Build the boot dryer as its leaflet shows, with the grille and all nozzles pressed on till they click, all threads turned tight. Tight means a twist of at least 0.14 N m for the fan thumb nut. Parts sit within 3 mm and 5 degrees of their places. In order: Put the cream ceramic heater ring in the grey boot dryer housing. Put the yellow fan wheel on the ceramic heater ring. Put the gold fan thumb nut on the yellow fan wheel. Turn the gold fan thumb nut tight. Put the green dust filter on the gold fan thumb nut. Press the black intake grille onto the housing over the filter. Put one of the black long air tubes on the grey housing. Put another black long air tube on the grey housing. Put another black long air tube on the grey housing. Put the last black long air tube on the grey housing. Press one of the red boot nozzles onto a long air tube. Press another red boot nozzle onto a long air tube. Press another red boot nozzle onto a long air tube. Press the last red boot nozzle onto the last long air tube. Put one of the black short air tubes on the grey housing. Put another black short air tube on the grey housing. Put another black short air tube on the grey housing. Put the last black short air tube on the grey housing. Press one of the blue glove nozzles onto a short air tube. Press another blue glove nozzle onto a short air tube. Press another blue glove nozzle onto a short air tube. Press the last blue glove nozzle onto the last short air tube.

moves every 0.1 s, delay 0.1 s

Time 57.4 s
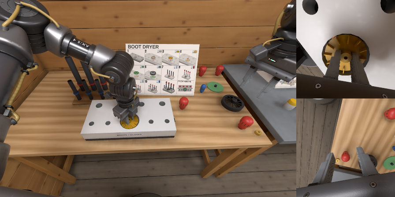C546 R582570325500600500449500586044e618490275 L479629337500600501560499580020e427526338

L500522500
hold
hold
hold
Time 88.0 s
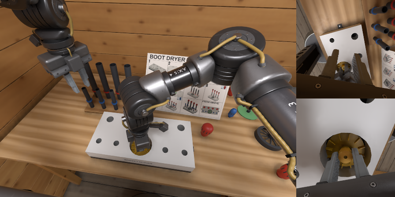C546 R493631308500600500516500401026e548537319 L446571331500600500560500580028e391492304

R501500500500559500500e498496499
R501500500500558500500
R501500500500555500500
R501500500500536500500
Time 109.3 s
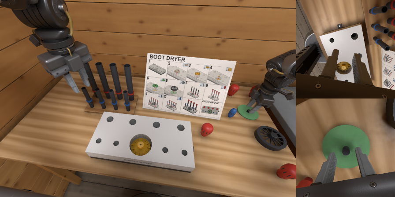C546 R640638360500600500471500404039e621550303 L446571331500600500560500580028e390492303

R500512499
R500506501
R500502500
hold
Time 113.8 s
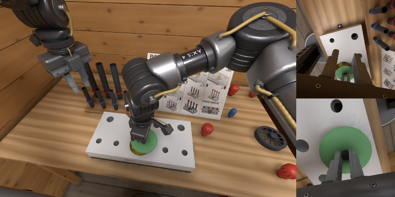C546 R495619309501600499470499405015e552527317 L446571331500600500560500580028e391492303

R495510499
R500506500
hold
hold
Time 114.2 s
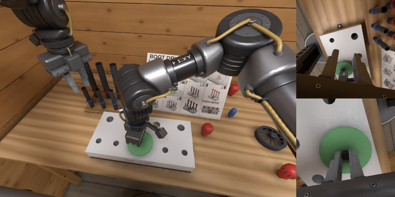C546 R492622308500600499470499405015e548529317 L446571331500600500560500580028e390492303

hold
R501503499
R502506499
R501507499500499500500
R501506500
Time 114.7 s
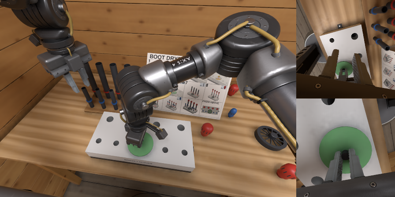C546 R492623308500600499470499405015e548530317 L446571331500600500560500580028e390492303

R500505500
R500503499
hold
hold
hold
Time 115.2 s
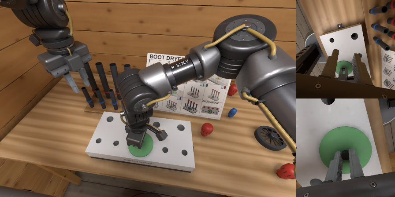C546 R492625308500600499471499404015e547532318 L446571331500600500560500580028e390492303

R500501500500500500511
hold
hold
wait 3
R500495499
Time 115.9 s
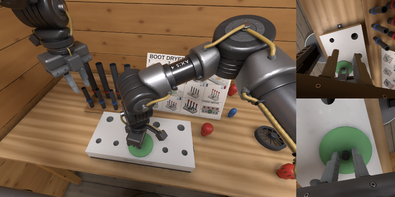C546 R492625308500600499471499404026e547532317 L446571331500600500560500580028e390492303

R500487499
R508481501
R522480503
R538485504
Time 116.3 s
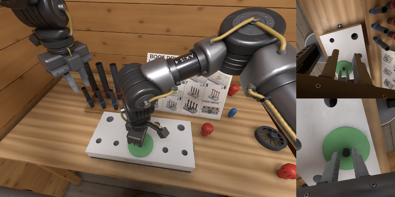C546 R495620308500600500471500404026e549529317 L446571331500600500560500580028e391492303

R551491505
R557496505500500500525e557493500
R559499505e557493496
R558500505
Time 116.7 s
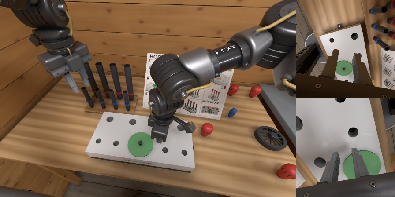C546 R515617310500600500471500404026e568525317 L446571331500600500560500580028e390492303

R558501506
R559501506
R559502505
R559502505e556501478
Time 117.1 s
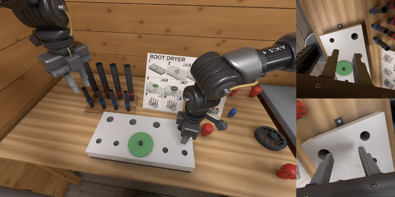C546 R539617312500600500471500404051e592525313 L446571331500600500560500580028e390492303

R558502505e551492473
R558501506e547492470
R558501506e548499468
R559502506e547504466
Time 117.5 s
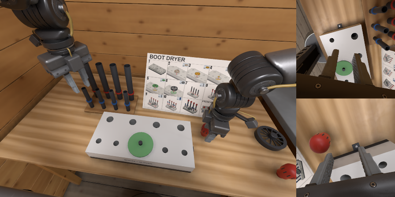C546 R563618314500600500471500404051e614524302 L446571331500600500560500580028e390492303

R559502505e543506465
R559501505e540507464
R558501505e536506464
R558502506
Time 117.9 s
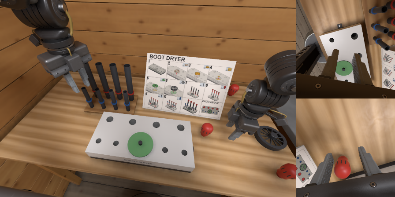C546 R583619316500600499471499404051e632526288 L446571331500600500560500580028e390492303

R559502506
R560502506
R559503506
R558504506e515506477
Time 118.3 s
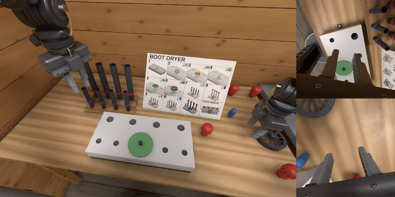C546 R610620318500600499471499404051e643530274 L446571331500600500560500580028e390492303

R558506506e512505480
R555509506e509508486
R550513505e507512491
R540517504e505514496
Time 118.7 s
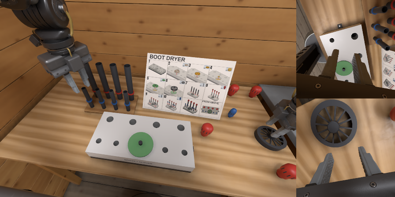C546 R633623320499600499471499404051e649533266 L446571331500600500560500580028e390493303

R527520503e503513499
R515519503e501510502
R506515502
R500510501
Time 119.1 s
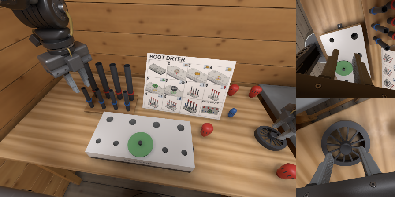C546 R643630321500600499471499404051e650538265 L446571331500600500560500580028e390492303

hold
hold
hold
R500510499
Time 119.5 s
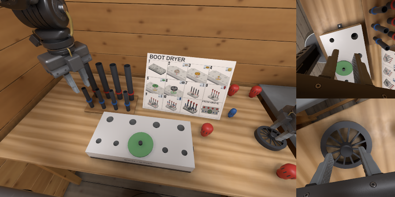C546 R643632321500600500471500404051e650539266 L446571331500600500560500580028e390492303

R500518499501501500500
R500517498
R500508500
R500503500
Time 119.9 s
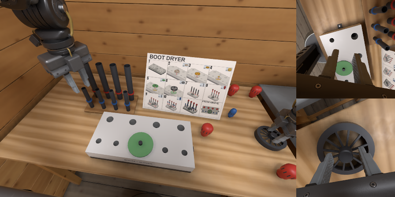C546 R643638320500600500470500405051e650542266 L446571331500600500560500580028e390492303

hold
hold
R500499500500500500460
R500500500500500500460
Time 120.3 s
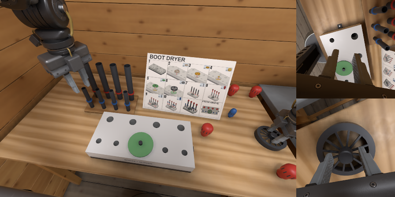C546 R643638321500600500470500405051e650542266 L446571331500600500560500580028e390492303

R500500500500500500460
R500500500500500500465
hold
hold
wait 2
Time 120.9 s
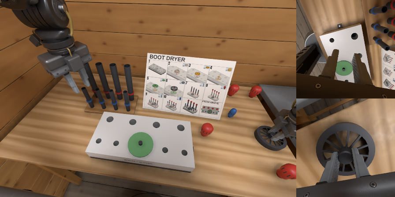C546 R643638321500600500470500405027e650542266 L446571331500600500560500580028e390492303

R499491500
R498482499
R494472499
R488466498
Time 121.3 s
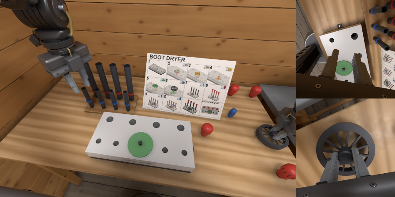C546 R643634320500600501470501405027e650541265 L446571331500600500560500580028e390492303

R476463498
R464465497
R454472496e492481508
R448479495e489478512
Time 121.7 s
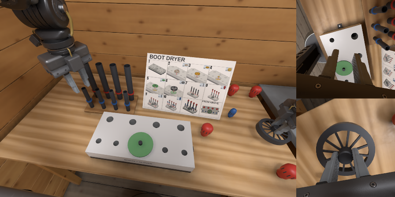C546 R634621320500600501470501405027e650535264 L446571331500600500560500580028e390492304

R445486495e487482517
R443491495e485486521
R443495494e483489524
R443497494e480490527
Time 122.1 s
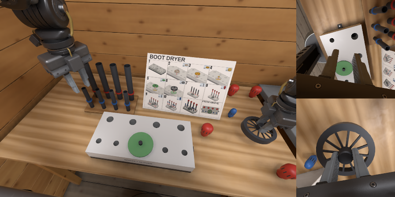C546 R610614318501600501470501405027e645528270 L446571331500600500560500580028e390492304

R442498494e476491531
R442498495e471491534
R442498495e469490534
R442498495e465491534
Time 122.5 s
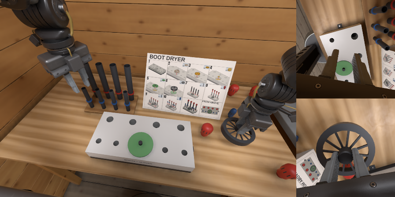C546 R587613316501600501470501405027e636523282 L446571331500600500560500580028e390492303

R443497494e462491533
R443497494e458493533
R443497494e454492531
R444498495e452494529
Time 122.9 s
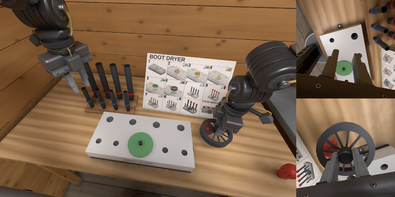C546 R564612314501600501470501405027e620520296 L446571331500600500560500580028e390492303

R444497495e449493526
R443497495e448494523
R444498494e447495519
R444497494e446496516
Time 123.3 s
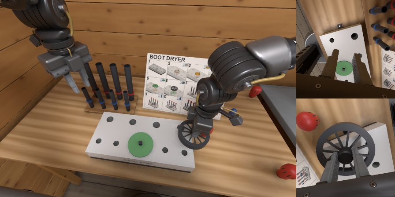C546 R544611312501600500470501405027e599517307 L446571331500600500560500580028e390492303

R444497495e445497513
R443498495e444498510
R444499495
R444499494
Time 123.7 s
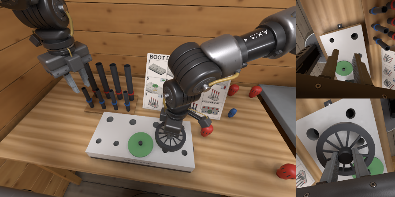C546 R518611310501600500470500405027e577516313 L446571331500600500560500580028e390492303

R448499494
R454501495
R463504497
R473507498
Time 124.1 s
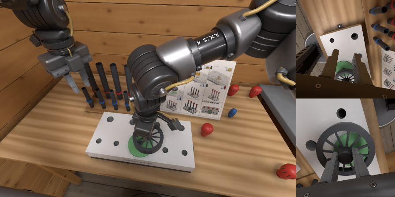C546 R498611308501600500470500405027e556517314 L446571331500600500560500580028e391492304

R485509499
R495509500
R500506500
hold
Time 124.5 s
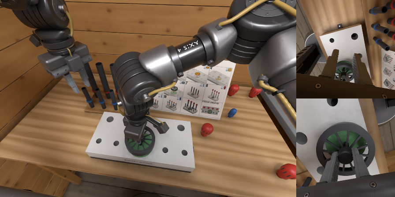C546 R492614308500600500470500405027e548520314 L446571331500600500560500580028e391492303

hold
hold
R500506499e498501500
R501513498
R501514498
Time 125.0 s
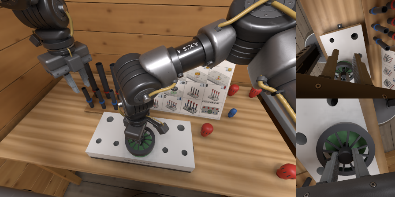C546 R492615308500600500470500405027e548521314 L446571331500600500560500580028e390492303

R501511500
R500509500
R500509500
R500510500
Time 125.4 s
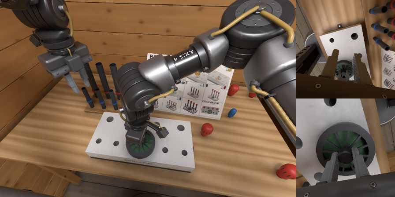C546 R493621308500600500470500405027e547524315 L446571331500600500560500580028e390492303

R500513500
R500514500
R500512499
R500508499
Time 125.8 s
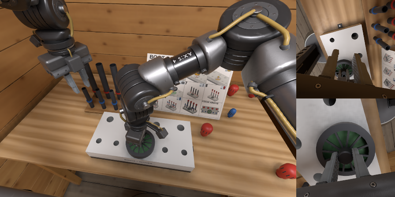C546 R492621308500600501470501405027e547525316 L446571331500600501560500580028e390493304

R501503499
R501498499
R500495499
R500494499
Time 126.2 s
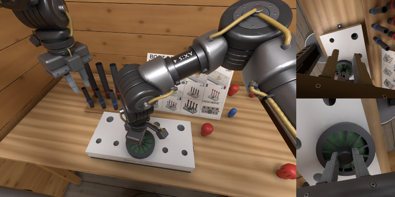C546 R493621308500600501470501405027e547525315 L446571331500600500560500580028e390492303

R500494499500499500500
hold
hold
R500496499 L500504505500500500522e504498501
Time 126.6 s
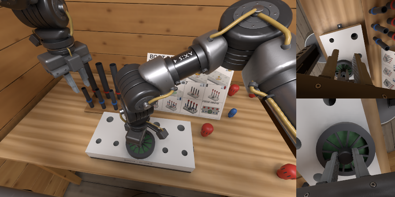C546 R493621307500600501470501405027e547525315 L446571331500600500560500580028e390492303

R500498499500499500514 L501509511e507497502
L501514520e510501509
R500497499 L501518527e511508516
R501491500 L501524535e513514522
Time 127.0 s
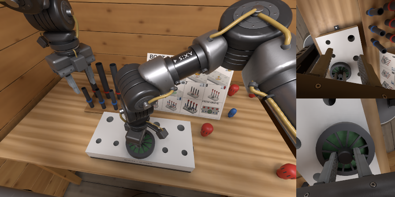C546 R492621308500600501471501404039e547525316 L447575337500600500560500580050e393492305

R502484501 L501528541
R509476501 L502529544
R519471500 L502528542
R532470501e534474494 L502525537
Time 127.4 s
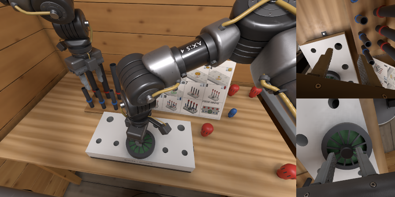C546 R495613308500600501471501404041e550520314 L447586353500600500560500580050e399498314

R542471501 L502521532501501500500
R548473501 L501516525
R550475501 L501512518
R551476502 L501506510
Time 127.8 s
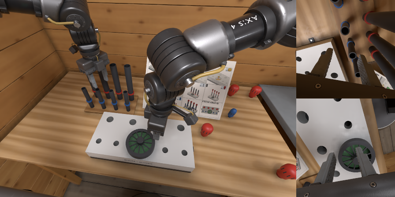C546 R511602308499600501471501404041e566511312 L448594365500600500561500579050e405505322

R551476502
R552477501e553485478
R552477501e552485474
R552477502e550486470
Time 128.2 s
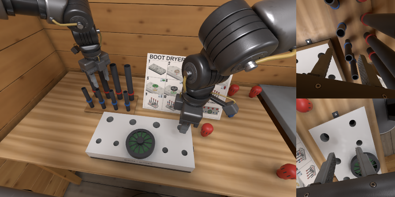C546 R532592309499600501471501404041e589505305 L448595367500600500561500579050e407507324

R552477503e546481463
R552477502e543483461
R551477502e540487461
R550477501e534487460
